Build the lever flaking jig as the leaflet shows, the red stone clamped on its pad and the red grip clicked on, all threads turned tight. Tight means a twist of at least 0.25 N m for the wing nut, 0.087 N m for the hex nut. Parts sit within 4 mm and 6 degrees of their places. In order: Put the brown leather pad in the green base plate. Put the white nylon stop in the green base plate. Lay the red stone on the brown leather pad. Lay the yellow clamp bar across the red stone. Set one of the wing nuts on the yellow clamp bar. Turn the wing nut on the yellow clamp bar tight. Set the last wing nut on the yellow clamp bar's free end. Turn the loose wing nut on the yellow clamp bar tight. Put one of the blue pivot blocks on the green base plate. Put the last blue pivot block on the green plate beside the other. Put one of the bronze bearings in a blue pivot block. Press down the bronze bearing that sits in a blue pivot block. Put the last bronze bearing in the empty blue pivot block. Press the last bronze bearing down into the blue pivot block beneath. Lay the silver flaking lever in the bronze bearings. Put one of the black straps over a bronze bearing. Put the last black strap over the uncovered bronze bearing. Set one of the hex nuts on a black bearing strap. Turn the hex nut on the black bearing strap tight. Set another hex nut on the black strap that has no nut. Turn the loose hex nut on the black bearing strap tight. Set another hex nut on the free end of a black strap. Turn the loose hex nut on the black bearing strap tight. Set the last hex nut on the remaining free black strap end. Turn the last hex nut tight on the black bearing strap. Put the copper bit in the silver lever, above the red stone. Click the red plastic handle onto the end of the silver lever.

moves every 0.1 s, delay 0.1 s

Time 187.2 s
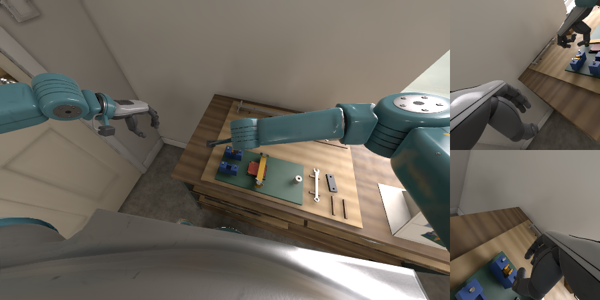C558 R512620331500600500511500599012t517528607i517566608m506543574e579552294 L436600332500600500451500413033t515477624i523430626m507429626e369539264

B503462570
B503464566
B502469558
B502475547
B501481534
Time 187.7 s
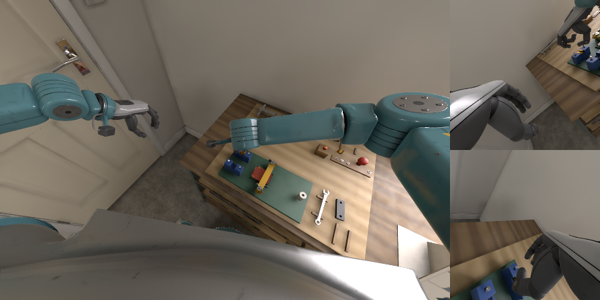C557 R512620331500600500511500599012t517528607i517566608m506543574e579552295 L436599332500600501451501413033t515477624i523430626m507429626e369539264

B500489520
hold
hold
hold
hold
